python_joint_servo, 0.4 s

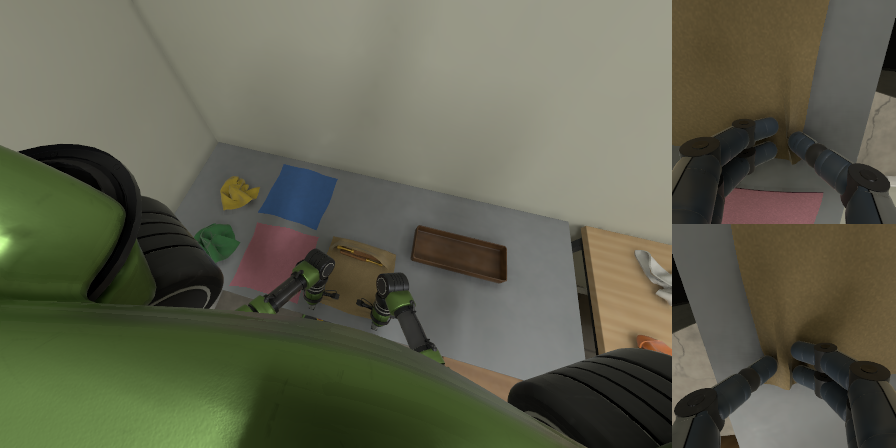R joints -33 -20 92 21 -107 33, 198 -101 817, 0 -1 -100, 100 0 0, 11, tips 0 -14 145, 12 14 146, -12 14 146. L joints -27 -22 94 18 -108 27, 194 129 817, 0 0 -100, -100 0 0, 8, tips 0 12 145, 12 -13 146, -12 -13 146. Torso joints 802. Base. Head 18 66. Camera 87 18 1785, 39 13 -91, 30 -95 0
right.servo_j([-0.569, -0.346, 1.614, 0.366, -1.864, 0.571])
right.gripper.move(0.011)
right.move_thumb(0.000, -0.014, 0.145)
right.move_index(0.012, 0.014, 0.146)
right.move_middle(-0.012, 0.014, 0.146)
left.servo_j([-0.463, -0.390, 1.646, 0.307, -1.880, 0.464])
left.gripper.move(0.008)
left.move_thumb(0.000, 0.012, 0.145)
left.move_index(0.012, -0.013, 0.146)
left.move_middle(-0.012, -0.013, 0.146)
torso.move(0.802)
base.move(0.000, 0.000, 0.000)
head.move(0.310, 1.145)

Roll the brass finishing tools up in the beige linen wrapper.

right.servo_j([-0.559, -0.337, 1.606, 0.358, -1.866, 0.562])
right.gripper.move(0.001)
right.move_thumb(0.000, -0.009, 0.146)
right.move_index(0.012, 0.008, 0.147)
right.move_middle(-0.012, 0.008, 0.147)
left.servo_j([-0.456, -0.380, 1.634, 0.301, -1.879, 0.457])
left.gripper.move(0.000)
left.move_thumb(0.000, 0.006, 0.145)
left.move_index(0.012, -0.007, 0.146)
left.move_middle(-0.012, -0.005, 0.146)
